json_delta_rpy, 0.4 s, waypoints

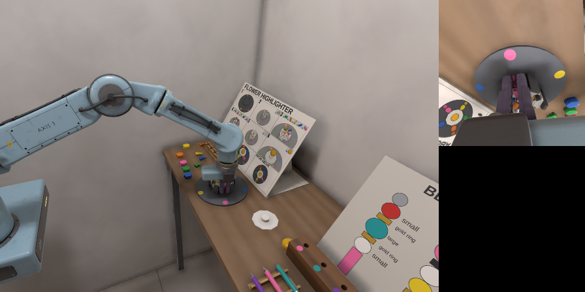R 721 -81 39, 0 1 -100, -95 31 0, 8. Base. Camera 403 -667 596, 38 77 -51, 90 -43 3

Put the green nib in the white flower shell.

{"arm": {"position": {"x": 1.1, "y": 0.0, "z": -0.3}, "grip": 0.22}}
